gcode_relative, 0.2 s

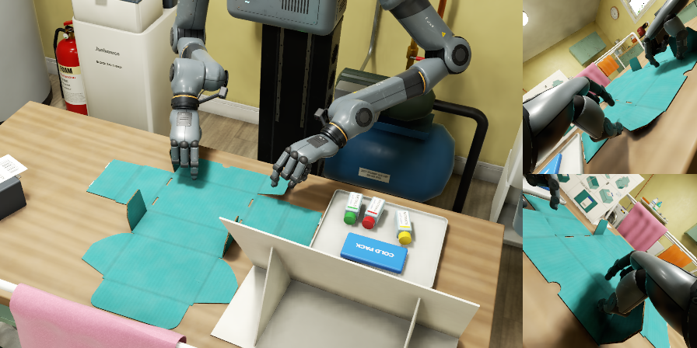R 485 -71 25, 18 7 -98, 92 35 19, 25, tips 18 18 124, 26 75 125, 6 44 75, -13 40 67. L 472 161 44, 43 -24 -87, -76 42 -50, 22, tips 21 -21 123, 26 -75 125, 6 -44 75, -13 -40 67. Base. Camera 1552 478 1001, -73 -25 -64, -36 93 3

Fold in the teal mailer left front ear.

T1 G91 G1 X0.0 Y1.3 Z0.3 A0.0 B0.0 C0.0 S27.9
T2 G91 G1 X0.3 Y-2.6 Z-11.6 A0.0 B0.0 C0.0 S24.8
T2 M100 (thumb) -1.1 0.5 -0.1
